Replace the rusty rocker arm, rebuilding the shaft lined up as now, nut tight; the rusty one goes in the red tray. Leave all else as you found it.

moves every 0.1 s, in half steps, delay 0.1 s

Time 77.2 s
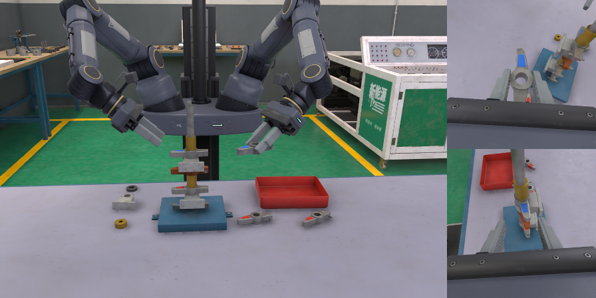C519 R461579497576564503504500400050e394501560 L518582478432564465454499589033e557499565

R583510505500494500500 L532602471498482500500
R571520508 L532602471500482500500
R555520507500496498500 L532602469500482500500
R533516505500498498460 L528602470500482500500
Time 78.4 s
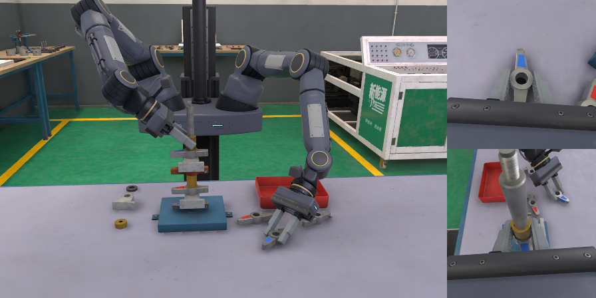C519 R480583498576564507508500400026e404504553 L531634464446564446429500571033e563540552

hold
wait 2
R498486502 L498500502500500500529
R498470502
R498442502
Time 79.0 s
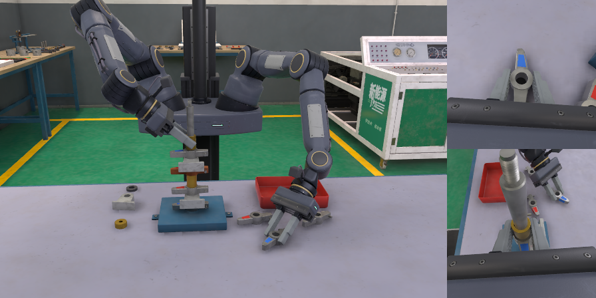C519 R480582498576564507508500400026e404503554 L531634464446564446429500571036e563540552

R498422502
R498408502
R498406502
R498404502 L500488504
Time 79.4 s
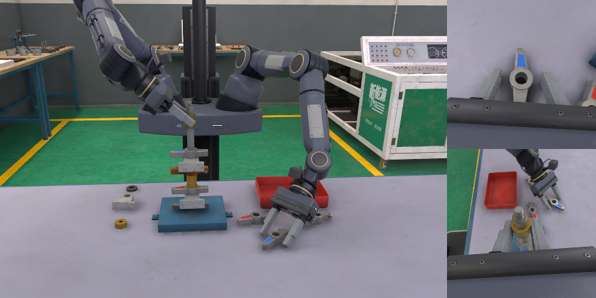C519 R480566498576565507508500400026e405496558 L531634464446564446429500571062e563541552

R498404502 L502474506
R492410503 L501450512500502500500
R482422502 L496430520500504500500
R458448498500502498500 L483418536500512500500
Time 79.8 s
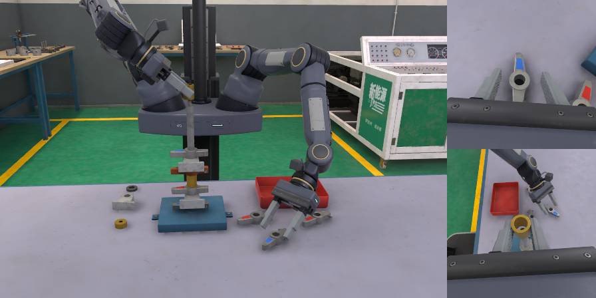C519 R479548498576565506508500400026e406489564 L531628466445564446430500571062e564536552

R431472494 L470416549500518500500
R405492492500504500500 L459418558500522500500
R395504493500504500500 L455422560500522500500
R393526493500506500500 L453422562500524500500
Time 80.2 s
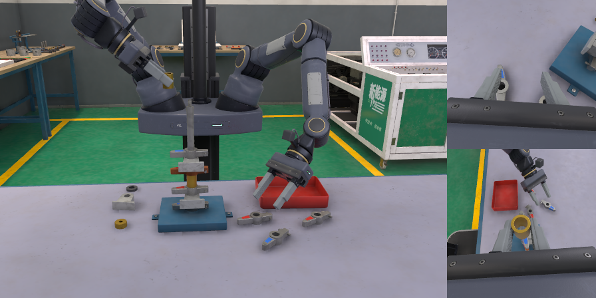C519 R464543496576564505506500400026e402487568 L525611475439564453439500579062e565519557

R403548492500506500500 L455422562500524500500
R423572494500504500500 L455424560500524500500
R439590495500504500500e464540481 L453422560500526500500
R454602498500504500500 L445428559502526500500
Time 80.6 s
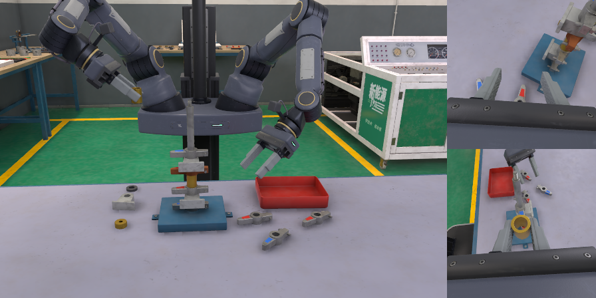C519 R446554495577564502503500400026e394491568 L515596488433564463453501588062e563505564

R462606499500504500500 L436438554502528502500
R464608499500506500500 L419458541500528502500
R464606499 L408480524500528500500
R466602499500504502500 L401500510500526500500
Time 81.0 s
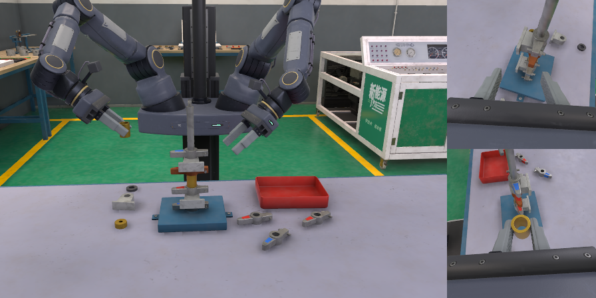C519 R438576494577564500499501400026e388500564 L501585497427564477470500595062e558495568

R464606497500504502500 L400512502500524500500
R464604497500506500500 L416516499500520500500
R464608499498506500500 L430516500500518500500
R466604499498504500500 L454512500500512500500
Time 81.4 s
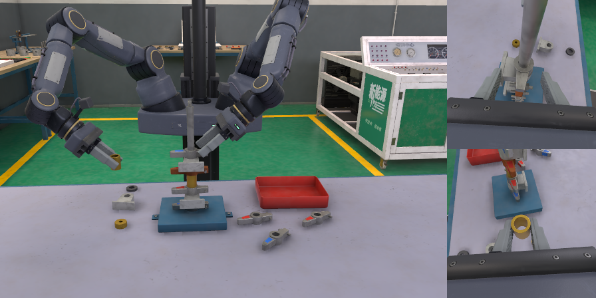C519 R430598493577564498496501400026e384512559 L482587497424565490486500599062e548499561

R466606499500504502500 L470510501500506502460
R468604499500506502500 L488506499498502502460
R474598500 L496502502498502500460
R482586502500504500500
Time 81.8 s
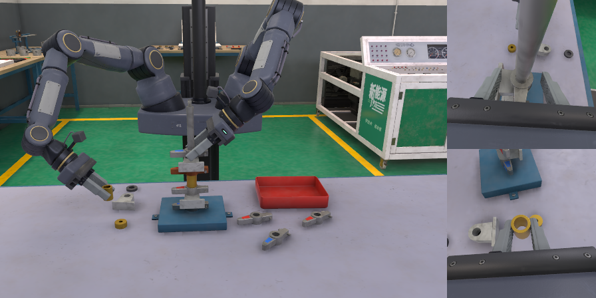C519 R423620493576564495493501400026e381528554 L476589497423564493491500600062e544502558

R492564501 L502498502500500500500
R498544500 L502498502500500500460
R500526500498502500500 L502498502500500500466
R502512502
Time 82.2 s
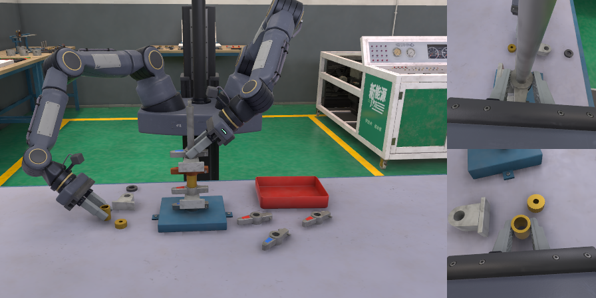C519 R421633492577564494492501400026e380540553 L476589497424564493491500600033e544502558

hold
hold
R502502504500500502524 L502486502
L502468502
L502442502
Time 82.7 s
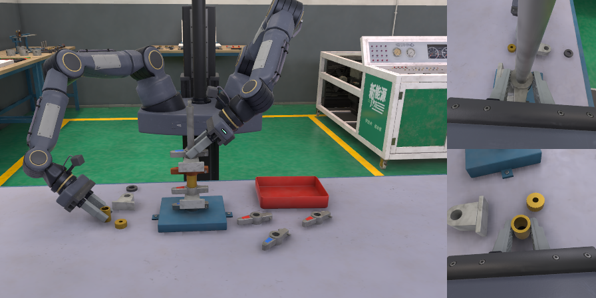C519 R421634492576564493491500400026e380541553 L476588497424564493491500600033e544501559

L502422502
L502408502
R500496502500500500500 L502400502
R500492502 L502402502
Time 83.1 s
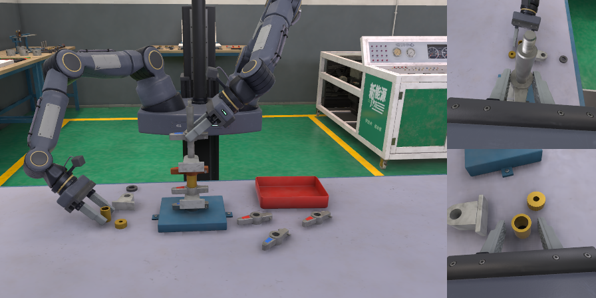C519 R421634493576564493491500400050e380541553 L476575497424564493491500600033e543494564

R498486502 L502402502
R498472502 L502404502
R498460502500500500532 L506404501
R504450502 L520422500500498502500
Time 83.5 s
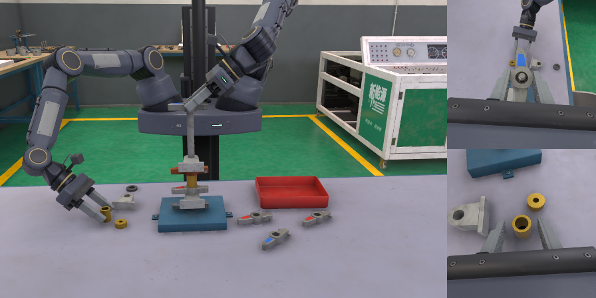C519 R421632493576564493491500400050e380539553 L476555497424565493491500600033e542487571

R512444501500498500500 L538446501500494502500
R528442502500496500500 L568472498500490500500
R543446504500496500500 L592488496500488500500
R554448503500496500500 L610502495500486500500
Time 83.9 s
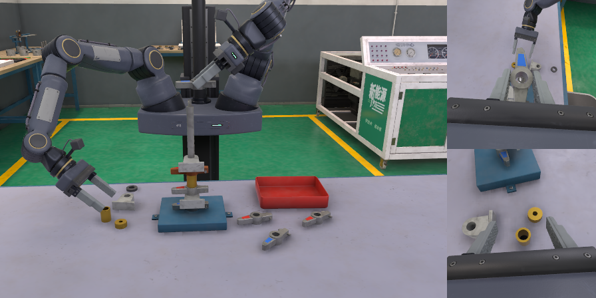C519 R423621493576564494492500400082e380530554 L484543497424564490487500599033e545482576

R556448503500494500500 L612514495500486502500
R558448503500494500500e518468498 L610528491500484500500
R556452503500494500500 L601544489500484500500
R556450503 L593560486500484500500
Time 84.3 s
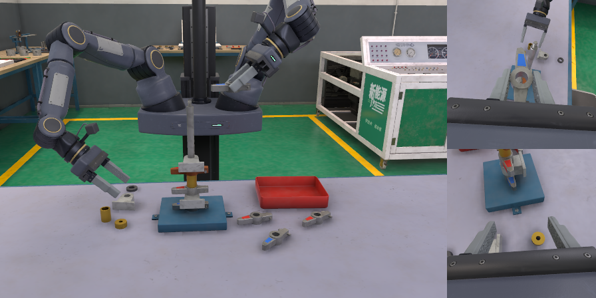C519 R434611493576564497496501400082e384522554 L506546495425564483477500597033e553482579

R556450503500496500500 L587572485500484500500
R556450501500494500500 L581576485500486500500
R558450501 L581580485500484500500
R556452503500496500500 L579580483500484500500
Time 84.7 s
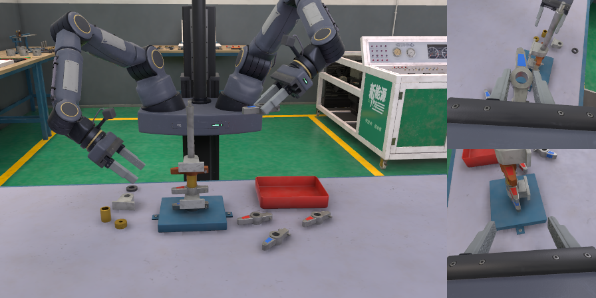C519 R446601493576564500499501400082e389515554 L524560491428564475467500594033e560488577

R556452503500494498500 L575578486500486500500
R561460505500494498500 L579580483498486498500
R563474505500494500500 L577578483498486500500
R567490506 L577578483500484500500
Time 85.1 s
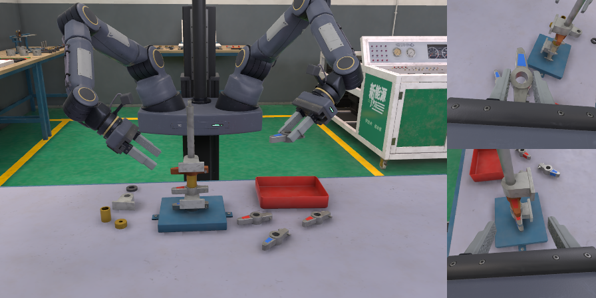C519 R458592493577564503503501400082e395509554 L540577488431564467457500590033e567497572

R569504506500496500500 L579580485500484500500
R563514509500496500500 L577578483500484500500
R553518508500496500500 L577578485500486500500
R545516508498496500500 L577580485500484498500
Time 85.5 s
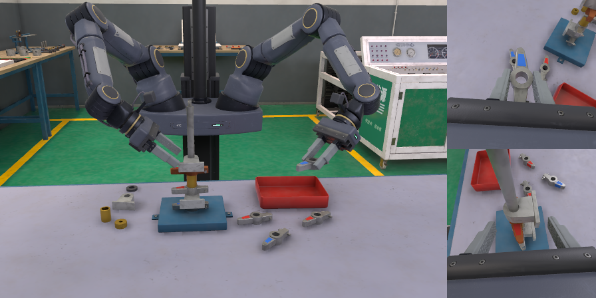C519 R471592494576564505506501400082e402509551 L556594484434564460448499585033e574510567

R535514507 L577580483498484498500
R525510506500498498500 L577580483498484500500
R512506503500498498460 L575576486500486500500
R506502501500498500460 L573580486500484500500
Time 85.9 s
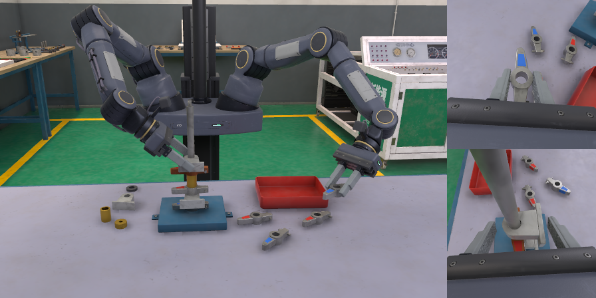C519 R479595495576564506508500400082e405512549 L573611480439564453439500579033e580527564

R502500502500500500460 L563580487500486500500
L541572490500488500500
L520562496500490498500
R496496502500500500460 L504542500498492498500
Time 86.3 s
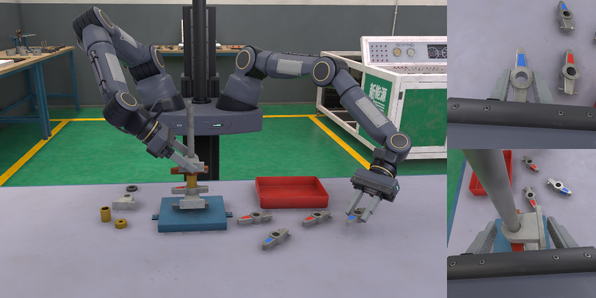C519 R480596495576564507508500400072e406512548 L586628478443564448432499573033e582548563

R496498504500500500460 L500524502
R496498502500500500490 L498510502500498500500
R498498502500500500490
R498498502500498500490
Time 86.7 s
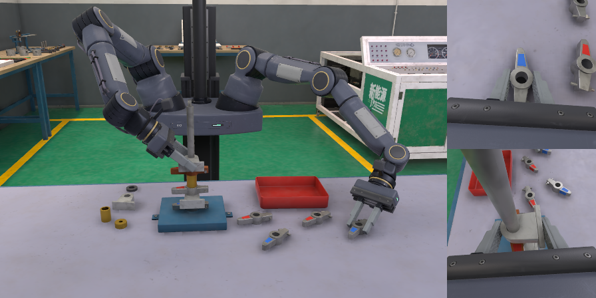C519 R480596495576564506508500400060e406512548 L587634477446564445429500570033e582553564

hold
R498498502500500500500
hold
hold
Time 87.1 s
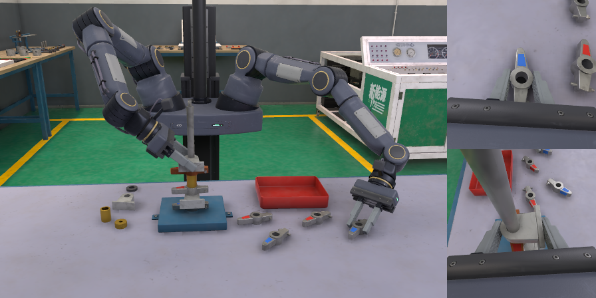C519 R480596495576564507509501400060e406513548 L587634477446564445429500570033e582553564

R496484502 L496502502500500500529
R496466502
R498440504
R498420504
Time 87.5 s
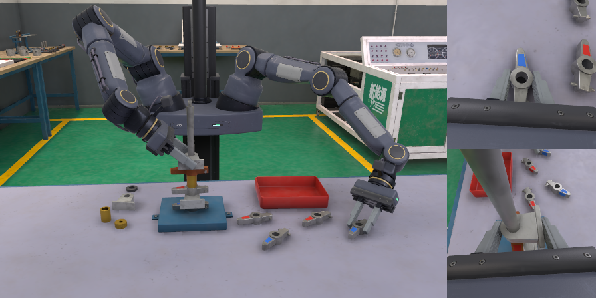C519 R480593495576564507508500400060e406511549 L587634477446564445429500570033e582553564

R498404502
R496400502 L496496502
R496398502 L497486506
R496398502 L499470506
